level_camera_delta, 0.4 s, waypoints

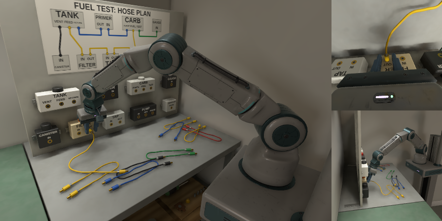R -320 423 789, -24 93 27, -76 0 -65, 28. Camera 509, 2 37 93, 100 -4 0

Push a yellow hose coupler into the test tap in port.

R537451450500512501500
